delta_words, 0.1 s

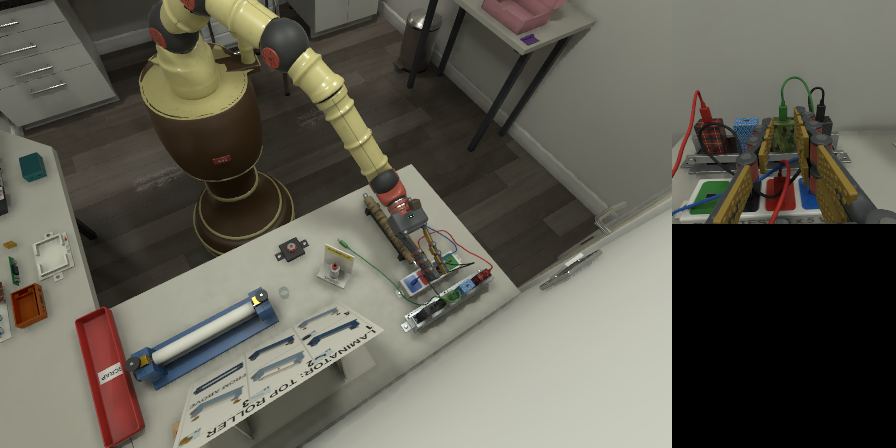R 296 816 313, 47 18 -86, -88 -4 -48, 25. Base. Camera 1757, 4 88 48, 100 -4 0

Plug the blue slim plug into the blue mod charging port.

R left 17 up 18 away 43 tipaway 2 cw 7 tipleft 5
